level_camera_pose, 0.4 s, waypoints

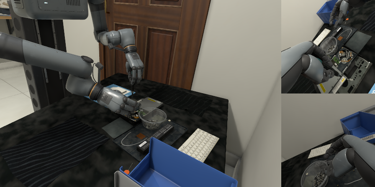R -1 326 570, 72 50 48, 56 -1 -83, 9, tips 17 29 123, 25 64 125, 6 44 75, -13 40 67. L -18 312 778, 0 100 2, -55 -2 83, 8, tips 16 -34 123, 25 -59 124, 6 -59 124, -14 -43 56. Base. Camera 960, 3 44 90, 100 -7 0
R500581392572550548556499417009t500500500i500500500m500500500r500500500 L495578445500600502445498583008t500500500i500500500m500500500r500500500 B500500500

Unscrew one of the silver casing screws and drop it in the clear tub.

R500581393572550548556499417008m500499500r500501500 L496579445498600499457500590000t507463481i498520491m500519489
